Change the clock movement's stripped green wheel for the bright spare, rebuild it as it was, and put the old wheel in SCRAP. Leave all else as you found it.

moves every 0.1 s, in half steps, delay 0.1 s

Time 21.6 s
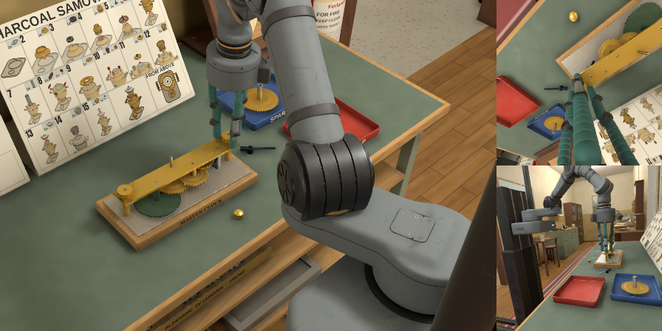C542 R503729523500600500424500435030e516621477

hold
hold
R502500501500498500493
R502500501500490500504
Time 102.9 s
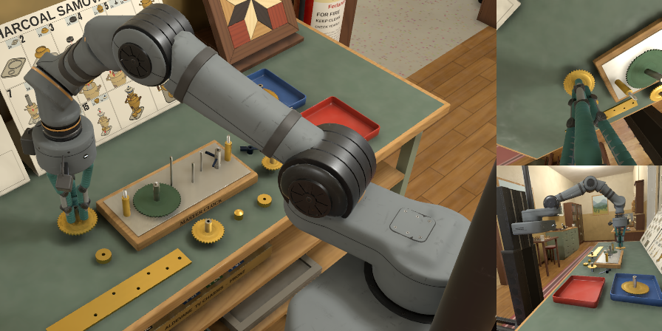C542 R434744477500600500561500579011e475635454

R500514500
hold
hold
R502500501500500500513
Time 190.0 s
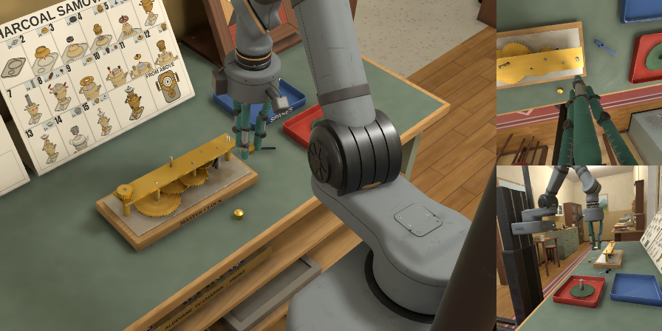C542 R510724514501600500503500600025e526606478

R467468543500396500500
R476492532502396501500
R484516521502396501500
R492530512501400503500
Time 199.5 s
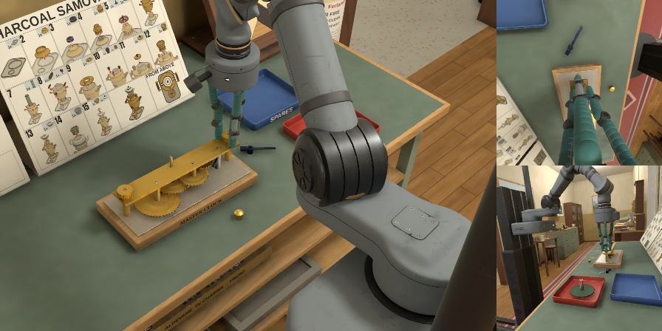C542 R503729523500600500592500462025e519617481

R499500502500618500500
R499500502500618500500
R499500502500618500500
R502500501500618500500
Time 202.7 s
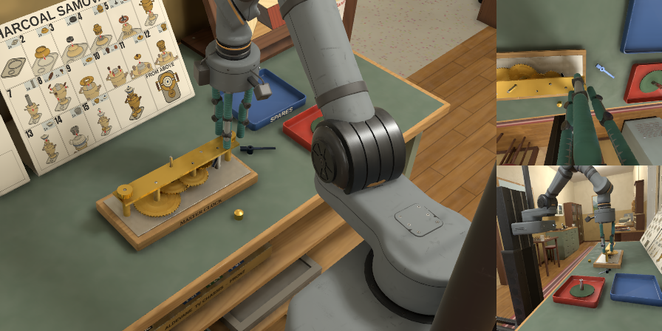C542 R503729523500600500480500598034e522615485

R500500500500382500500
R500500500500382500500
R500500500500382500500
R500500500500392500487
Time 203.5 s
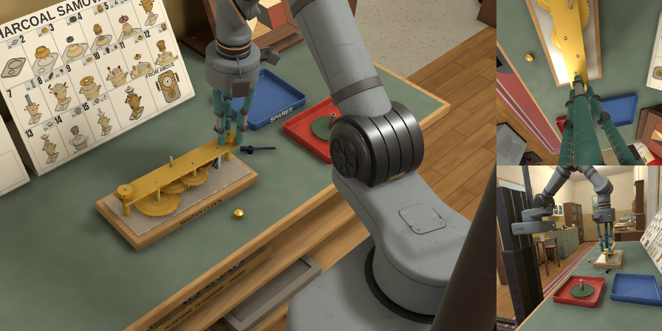C542 R503730523500600500404500527026e525615486

hold
R499500502500510500493
R499500502500550500504
R499500502500594500500
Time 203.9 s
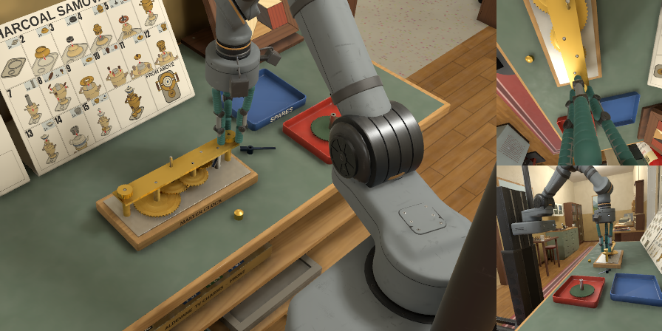C542 R503730523500600500409500542025e524615486

R499500502500614500500
R499500502500618500500
R499500502500618500500e487500491
R499500502500618500500
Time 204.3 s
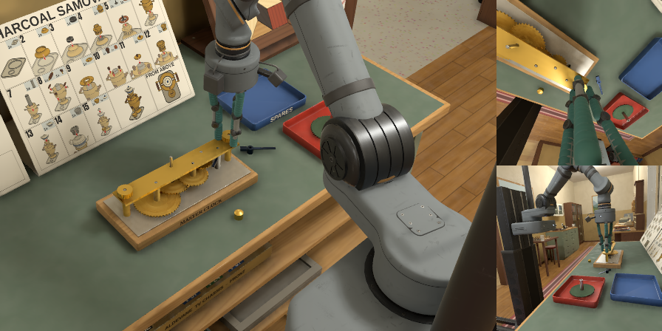C542 R503730523500600500474500597025e522615485

R499500502500618500500
R499500502500618500500
R501500503500618500500
R502500501500618500500
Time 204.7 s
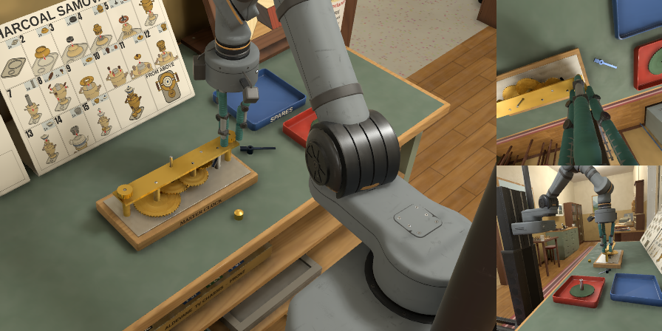C542 R503730523500600500567500574025e520616483

R502500501500618500500
R502500501500618500500
R502500501500618500500
R500500500500618500500
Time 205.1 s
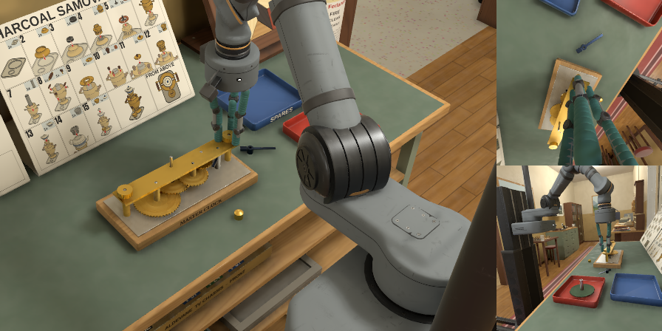C542 R503730523500600500600500494025e519617482

R500500500500618500500
R500500500500618500500
R500500500500618500500
R500500500500618500500
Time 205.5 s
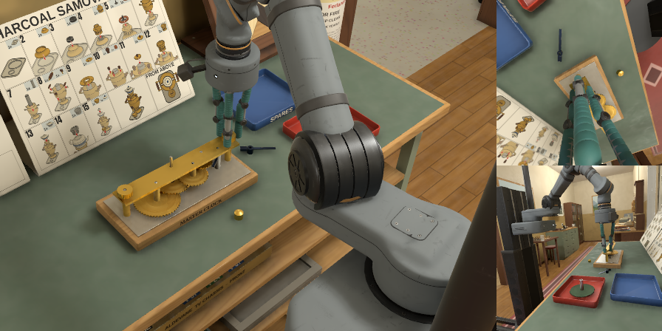C542 R503730523500600500558500419025e518618480

R500500500500618500500
R500500500500618500500
R500500500500618500500
R500500500500618500500
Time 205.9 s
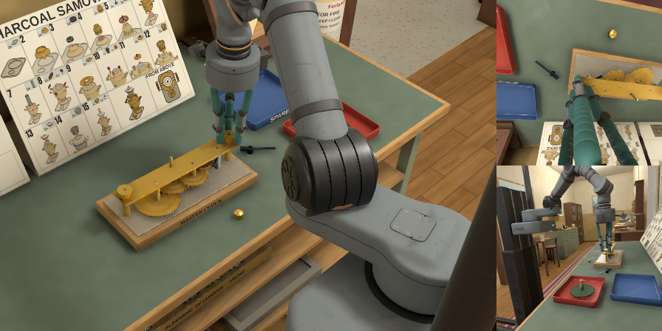C542 R503730523500600500484500401025e517619479

R498500499500618500500
R498500499500610500510
R498500499500568500509
R498500499500524500500
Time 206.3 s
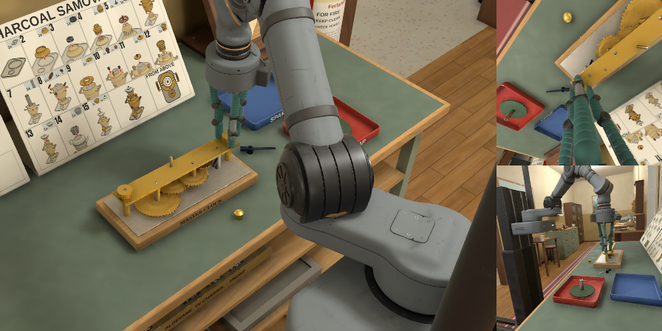C542 R503730523500600501422500437030e516621477

hold
R502500501
hold
hold
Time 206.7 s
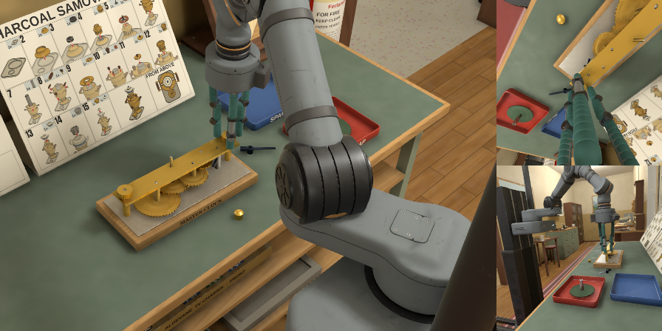C542 R503730523500600500421500439035e516621477

hold
R500500500500450500500
R500500500500400500500
R500500500500384500500
R500500500500382500500
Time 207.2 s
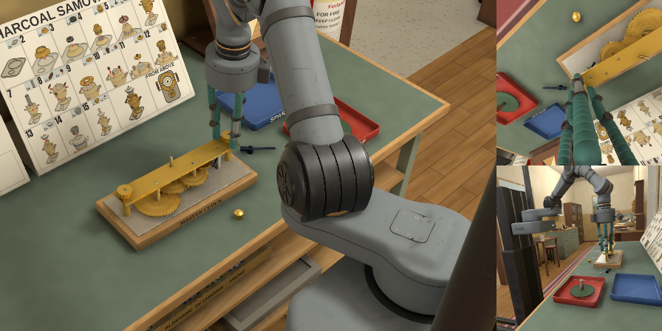C542 R503730523500600500458500409035e517619478

R500500500500382500500
R500500500500382500500
R500500500500382500500
R500500500500382500500
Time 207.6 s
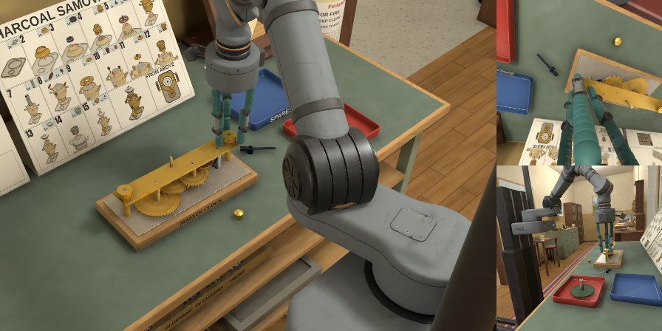C542 R503730523500600501544500410034e518618480

R500500500500384500500
R500500500500384500500
R500500500498382499500
R500500500498382499500
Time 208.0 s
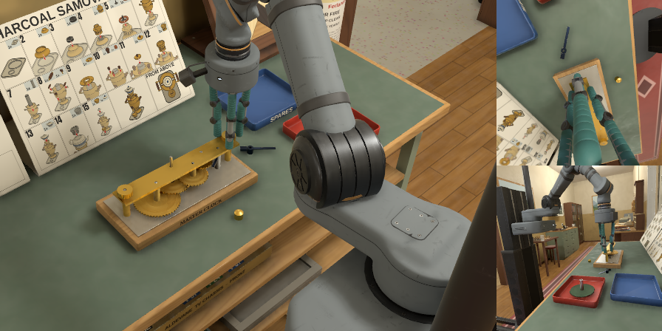C542 R503730523500600501599500489034e519616482

R500500500499382502500
R500500500499384502500
R502500501500382500500
R500500500500382500500
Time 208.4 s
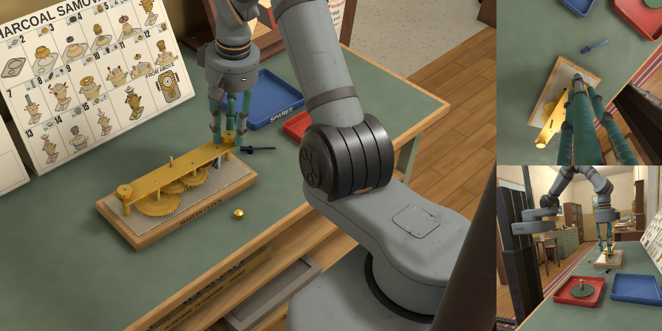C542 R503730523500600500571500570034e520615483

R500500500500382500500
R500500500500382500500
R500500500500382500500
R500500500500382500500
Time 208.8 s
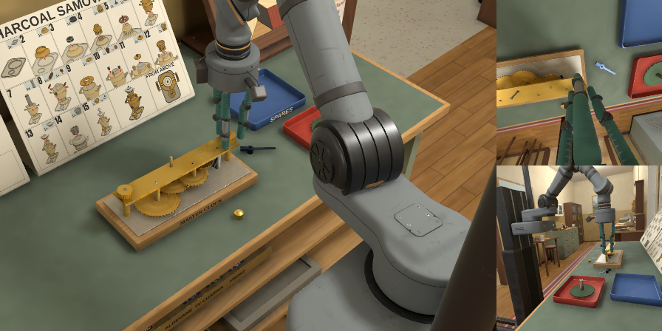C542 R503730523500600501490499600034e522615485

R500500500500384500500
R500500500500382500500
R500500500500382500500
R500500500500390500487
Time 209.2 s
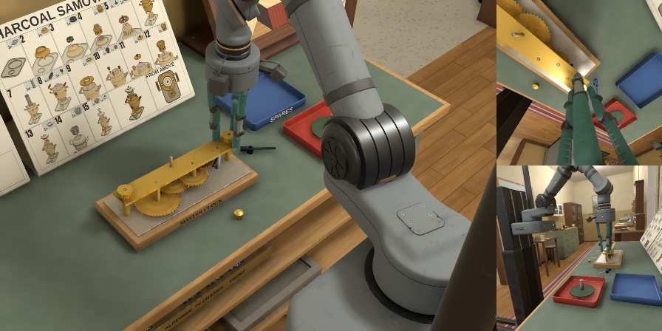C542 R503730523500600501423500564034e524615486

R500500500500432500500
R500500500500476500500
R500500500
hold
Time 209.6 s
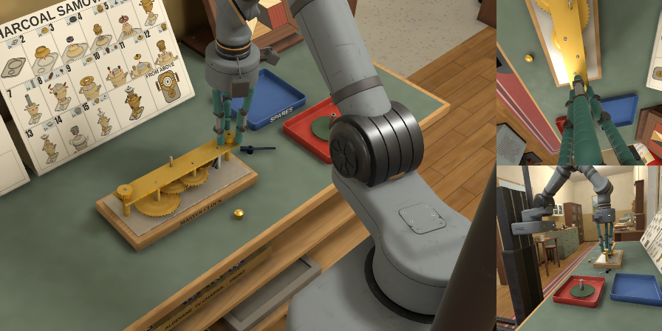C542 R503730523500600500404500527026e524615486

R500500500500502500493
R502500501500508500500
R502500501500550500500
R502500501500594500500
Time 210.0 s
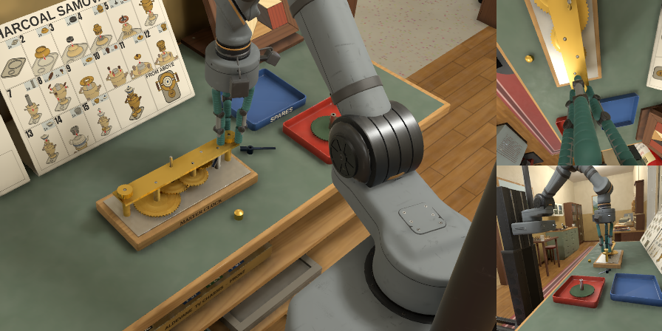C542 R503730523500600500409500542025e524615486

R502500501500614500500
R502500501500618500500
R500500500500618500500
R500500500500618500500e486504493
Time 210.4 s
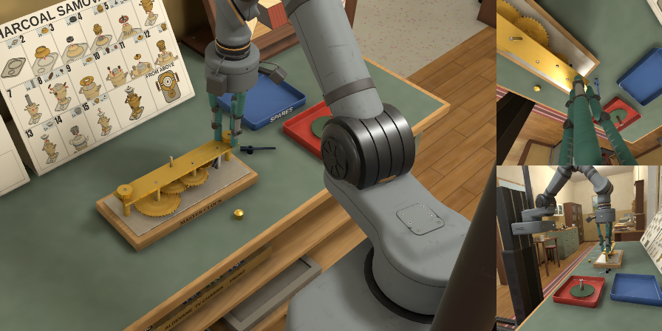C542 R503730523500600500464500593025e522615485

R500500500499618502500
R500500500499618502500
R500500500499618502500
R500500500500618500500
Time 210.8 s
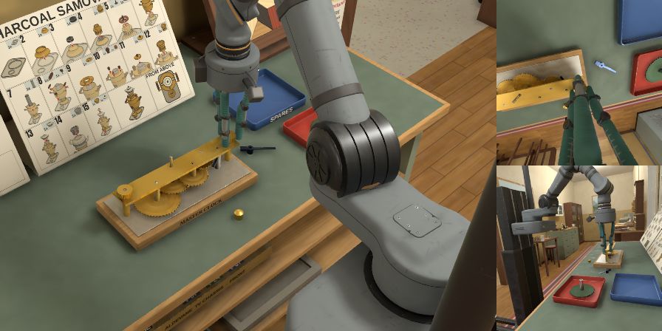C542 R503730523500600500559500581025e520616483

R500500500500618500500
R500500500500618500500
R500500500500616500500
R498500499500616500500
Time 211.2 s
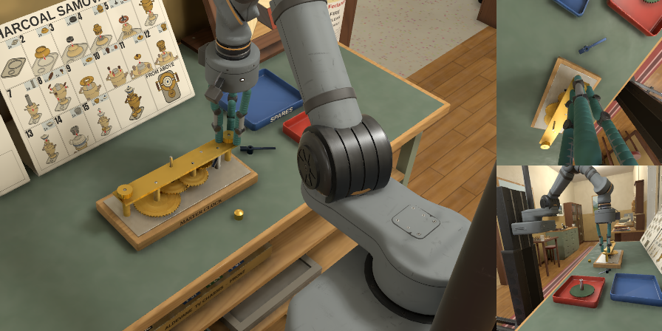C542 R503730523500600500600500505025e519617482

R498500499500618500500
R498500499500618500500
R498500499500618500500
R498500499500618500500
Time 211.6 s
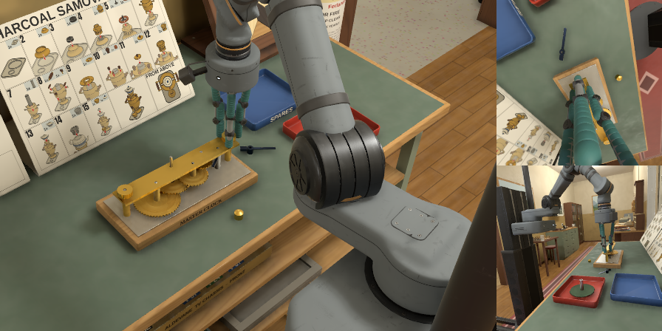C542 R503730523500600500575500434025e518618480

R497500501500618500500
R499500502500618500500
R499500502500618500500
R499500502500618500500
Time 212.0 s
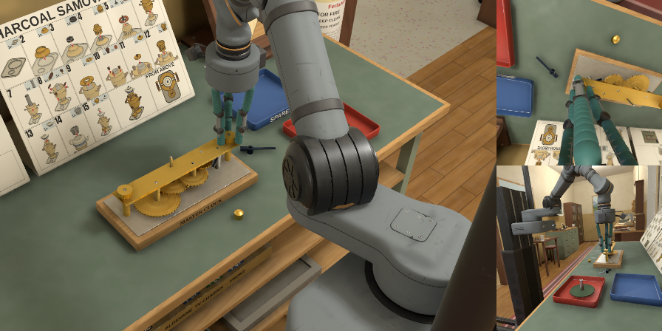C542 R503730523500600500484500401025e517620479

R499500502500618500500
R499500502500610500510
R499500502500568500509
R499500502500524500500
